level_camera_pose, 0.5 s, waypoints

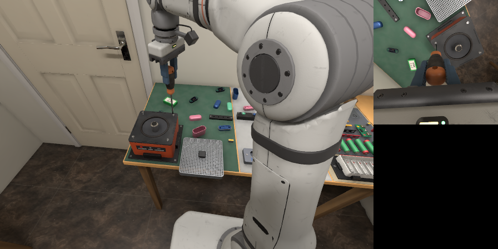R -55 307 486, 0 100 0, -56 0 -83, 31. Base. Head 8 48. Camera 579, 0 74 67, 100 0 0
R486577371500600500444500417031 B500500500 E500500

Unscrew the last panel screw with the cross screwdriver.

R487577372500600500402500519022
